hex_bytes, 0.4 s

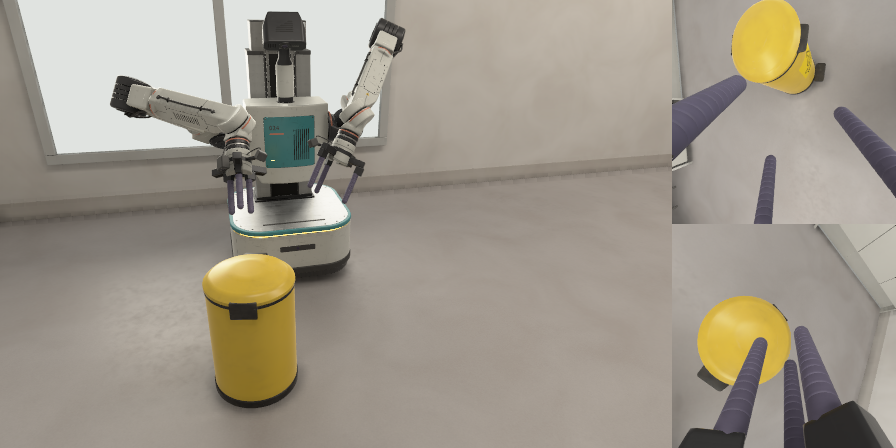R -239 469 1069, 12 75 -65, 14 -66 -74, 39. L -28 486 1240, -38 83 -41, -35 28 89, 116. Camera 1027, 1 43 90, 100 -1 0

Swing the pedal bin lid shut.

7B276243E8098067FC05F800800800800800800000
